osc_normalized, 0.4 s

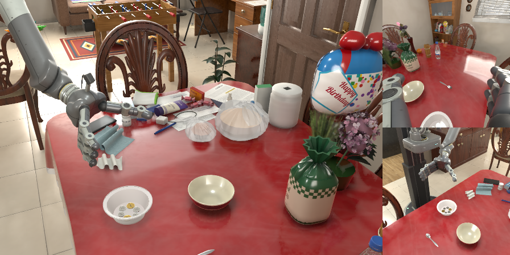R 521 -200 343, 52 -78 -34, -84 -54 -5, 152, tips 0 -106 167, 30 105 168, 0 105 168, -30 105 168. Camera 338 -1009 839, 37 78 -51, 91 -42 1

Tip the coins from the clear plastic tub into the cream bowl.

[-0.036, 0.276, -0.488, 0.088, 0.135, 0.118, -1.00, 0.000, 0.000, 0.000, 0.000, 0.000, 0.000, 0.000, 0.000, 0.000, 0.000, 0.000, 0.000]
